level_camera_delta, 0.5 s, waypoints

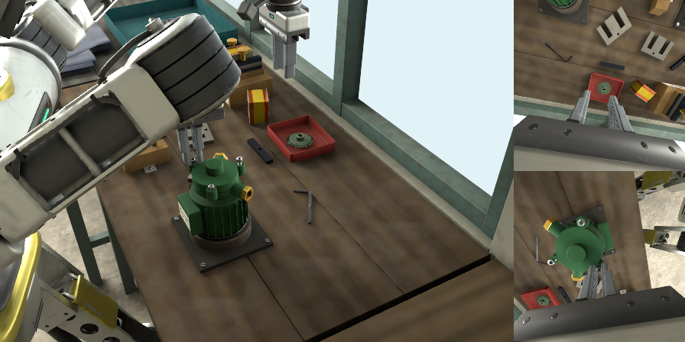R -125 521 733, 0 100 0, -93 0 -36, 9. L 38 462 938, 0 100 0, -43 0 90, 34. Base. Camera 679, -2 60 80, 100 3 0

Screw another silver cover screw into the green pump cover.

R500501500500374500515 L500500500
